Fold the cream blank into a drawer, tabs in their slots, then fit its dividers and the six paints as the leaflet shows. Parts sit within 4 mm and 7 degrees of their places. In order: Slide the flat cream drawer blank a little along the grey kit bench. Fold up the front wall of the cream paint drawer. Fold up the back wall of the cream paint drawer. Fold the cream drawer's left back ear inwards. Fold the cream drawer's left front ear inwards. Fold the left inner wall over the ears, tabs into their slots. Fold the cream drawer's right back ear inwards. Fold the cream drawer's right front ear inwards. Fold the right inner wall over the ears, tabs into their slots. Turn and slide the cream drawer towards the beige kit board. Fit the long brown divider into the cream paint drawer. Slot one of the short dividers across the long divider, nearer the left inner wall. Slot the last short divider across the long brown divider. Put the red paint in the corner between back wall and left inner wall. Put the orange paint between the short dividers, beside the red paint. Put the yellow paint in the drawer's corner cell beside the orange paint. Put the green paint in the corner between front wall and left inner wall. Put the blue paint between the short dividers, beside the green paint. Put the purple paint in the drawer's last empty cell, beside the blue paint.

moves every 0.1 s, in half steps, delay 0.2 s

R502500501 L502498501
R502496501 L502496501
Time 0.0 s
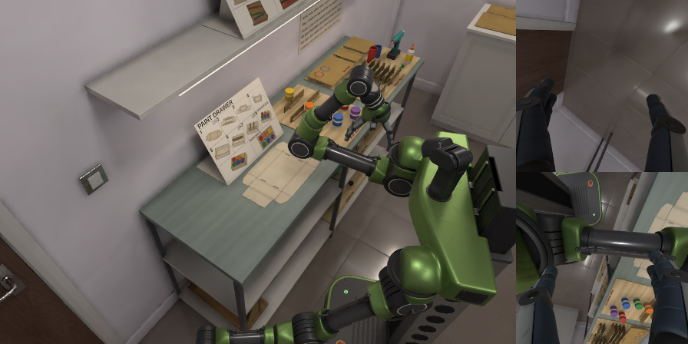C547 R597718493500600500403500524126t500425646i512574647m488574647e544739513 L444881352452588495586545475126t500575645i512426647m488426647e541819365

R502490501e498494499 L502488501e497488501
R504478499e498482499 L502478501e498476499
R504466499e498470499 L503464499e498462499
R504456499e498460499 L503454499e498452499
R502446501e498450499 L503444499e496446499
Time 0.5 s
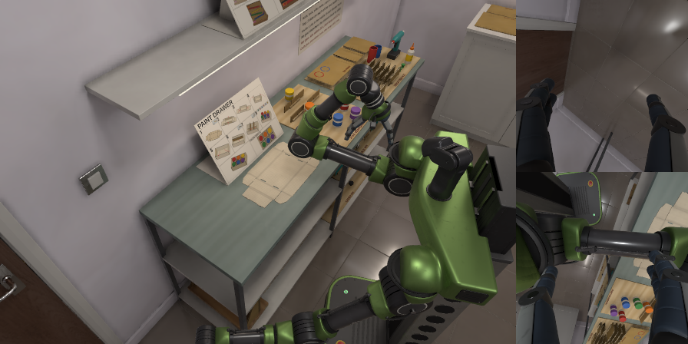C547 R597717494500600500403500524126t500425646i512574647m488574647e544737513 L444879352452588495586545475126t500575645i512426647m488426647e541817365

R502436501e501442498 L502436501e497444501
R502436501e501440498 L500434500e497444501
R503442499e501446498 L502440501e497446501
R503446499e499450497 L502444501e496446501
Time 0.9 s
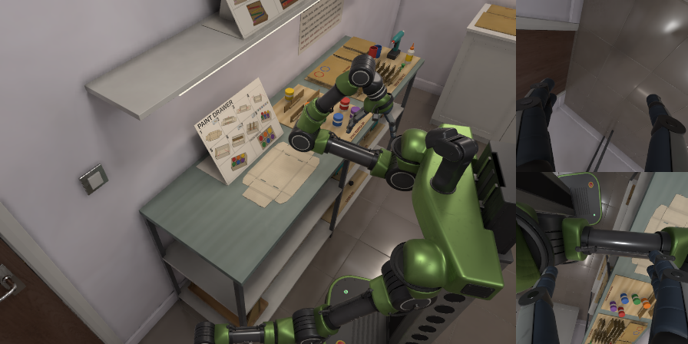C547 R597708494500600500403500524126t500425646i512574647m488574647e544728513 L444871352452588495586545475126t500575645i512426647m488426647e542809365

R503448499e499452497 L502446501e497446501
R504450501e500454500 L500448500e496446501
R504452501e500456500 L501450498e496448501
R504452501e500458500 L503452499e498448499
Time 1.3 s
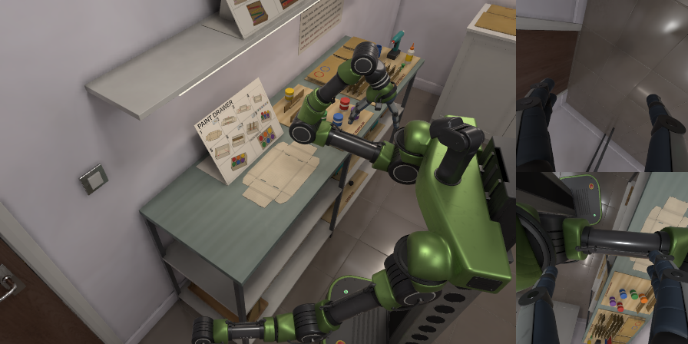C547 R597698493500600500403500524126t500425646i512574647m488574647e544718512 L444861352453588495586545475126t500575645i512426647m488426647e542800365

R503448499e499454497 L503448499e498446499
R503446499e499450497 L502444501e497444501
R503448499e499452497 L502444501e496444501
R502448501e500452500 L502444501e496444501
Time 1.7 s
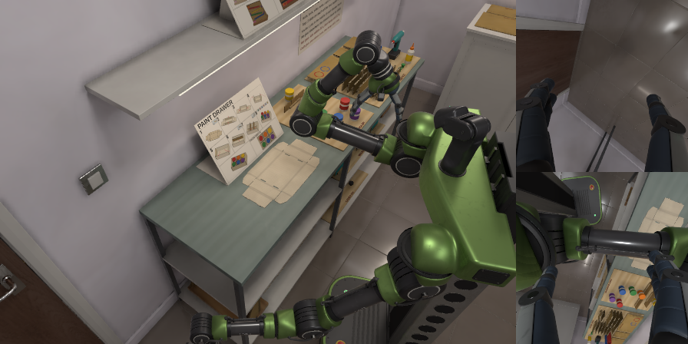C547 R597690494500600500403500524126t500425646i512574647m488574647e544710513 L444852352453588495586545475126t500575645i512426647m488426647e542792365

R502448501e500452500 L502446501e497444501
R504446501e500450500 L502446501e497444501
R504446499e498452499 L502446501e497444501
R504448499e498452499 L502448501e496444501
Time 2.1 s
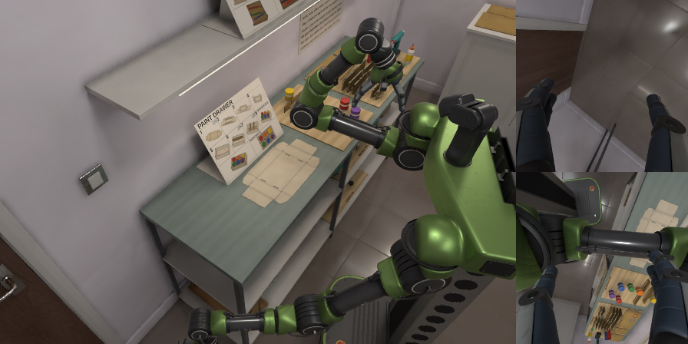C547 R597680493500600500403500524126t500425646i512574647m488574647e544701512 L444843352453588495586545475126t500575645i512426647m488426647e542783365

R503448499e499454497 L503448499e496444501
R502448501e498452499 L503446499e496444501
R502448501e498452499 L503444499e496444501
R504448501e500452500 L502444501e496444501
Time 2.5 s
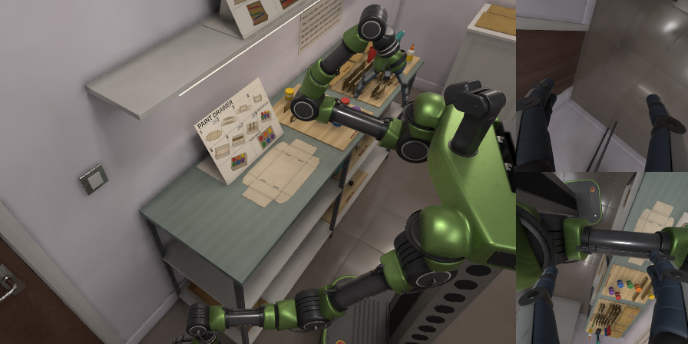C547 R597671493500600500403500524126t500425646i512574647m488574647e544692512 L444834352453588495586545475126t500575645i512426647m488426647e542773365

R504450499e498456499 L502450501e496444501
R504458499e498462499 L502456501e496444501
R503470499e498474499 L502468501e496454501
R502482501 L502480501e496470501
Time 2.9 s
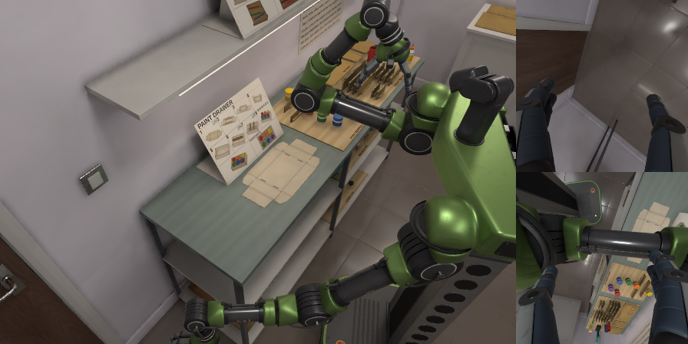C547 R597662494500600500403500524126t500425646i512574647m488574647e544683513 L444825352453588495586545475126t500575645i512426647m488426647e542764365

hold
hold
hold
hold
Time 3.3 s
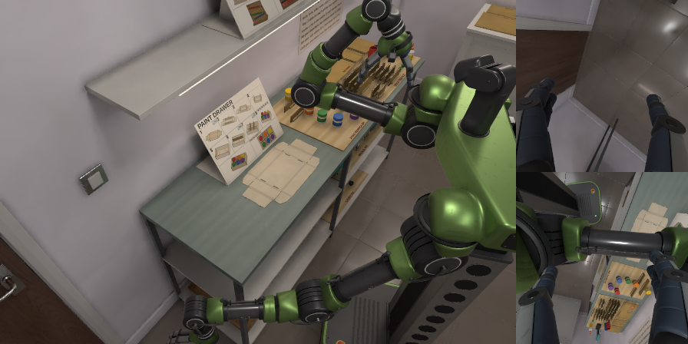C547 R597659493500600500403500524126t500425646i512574647m488574647e544679513 L444821352453588495586545475126t500575645i512426647m488426647e542759365

L503496499
hold
R503496499 L503494499
R503490499e499494497 L502488501e496486501
R503478499e498482499 L502478501e496474501
R504466501e500470500 L502464501e496462501
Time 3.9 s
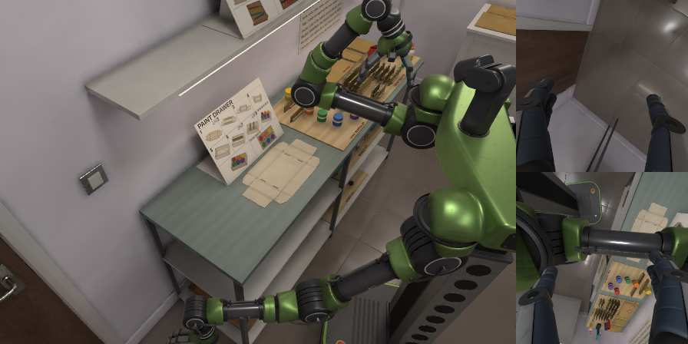C547 R597658494500600500403500524126t500425646i512574647m488574647e544679513 L444821352453588495586545475126t500575645i512426647m488426647e542759365

R504456501e500460500 L503454499e496454501
R504444501e500450500 L503442499e497450501
R504438499e501444498 L503436499e497448501
R504440499e499446497 L502440501e497448501
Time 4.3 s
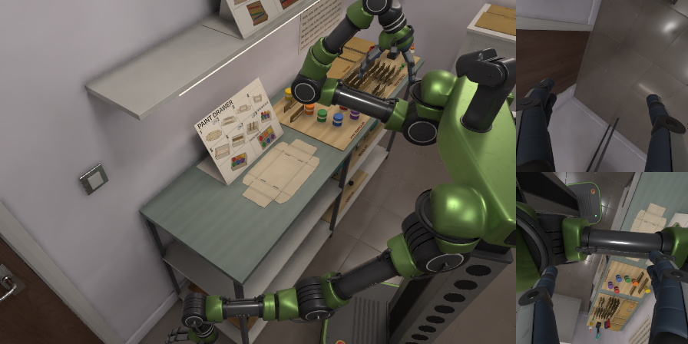C547 R597652494500600500403500524126t500425646i512574647m488574647e544671513 L444815352452588495586545475126t500575645i512426647m488426647e542752365

R503450499e499454497 L502448501e496448501
R502452501e499458497 L502450501e496448501
R502454501e498458499 L502452501e496448501
R504450501e498454499 L502448501e497448501
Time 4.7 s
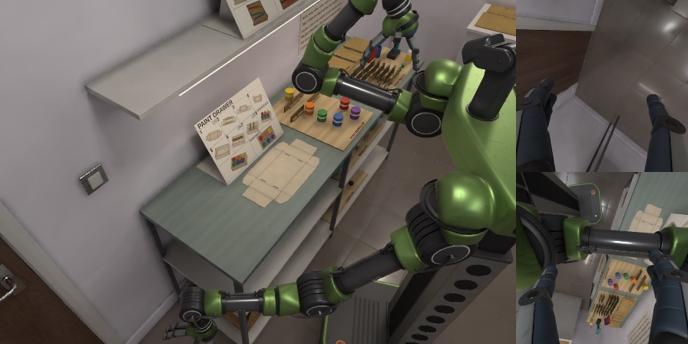C547 R597643493500600500403500524126t500425646i512574647m488574647e544664512 L444806352453588495586545475126t500575645i512426647m488426647e542746365

R504450499e498456499 L503450499e497448501
R504452499e498456499 L503450499e497448501
R504452499e498458499 L503450499e496448501
R503452499e498458499 L502450501e496448501
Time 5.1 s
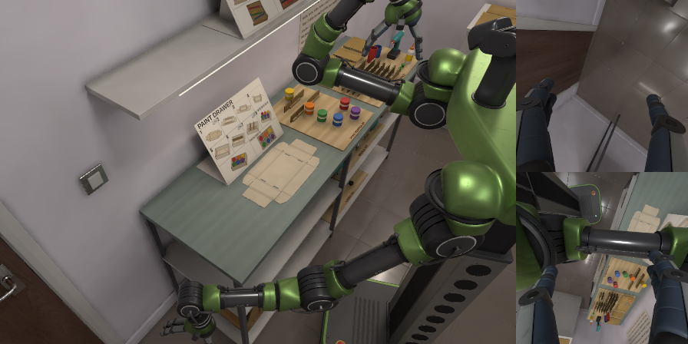C547 R597634494500600500403500524126t500425646i512574647m488574647e544653513 L444797352452588495586545475126t500575645i512426647m488426647e542735365

R502452501e498458499 L502450501e496448501
R502452501e498458499 L502452501e496448501
R504450501e498456499 L504448501e497448501
R504450499e498456499 L504448499e497446501
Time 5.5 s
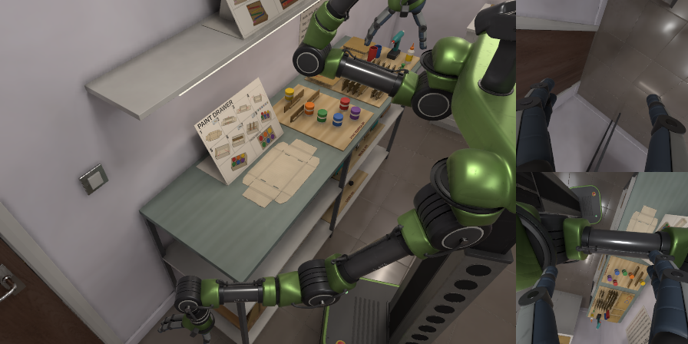C547 R597627493500600500403500524126t500425646i512574647m488574647e544647512 L444790352453588495586545475126t500575645i512426647m488426647e542729365

R504450499e498454499 L504446499e496444501
R504446499e499452497 L503446499e496442501
R504446499e498452499 L502446501e496442501
R504446501e498452499 L502446501e496442501
